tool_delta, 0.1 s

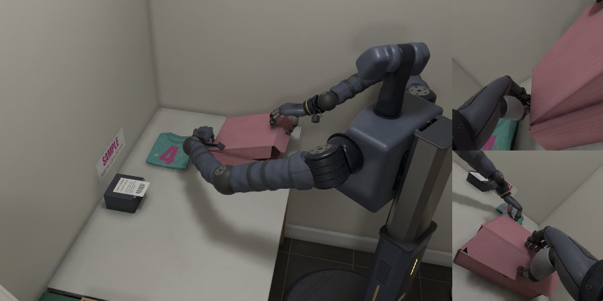R 215 1116 1506, -32 94 10, -90 -33 27, 47, tips 15 15 124, 21 77 125, 4 77 125, -12 78 122, -27 80 109. L -63 1210 1526, 16 89 43, -13 45 -88, 0, tips 15 -41 124, 21 -51 126, 4 -49 125, -13 -51 122, -27 -53 109. Base. Camera 1264, 0 63 77, 100 0 0

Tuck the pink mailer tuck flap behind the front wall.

R499502504496499500498t500503500i500500500m500500500r500500500l500500500 L500500500t500497498i500503499m500500499r500500500l500500500 B500500500
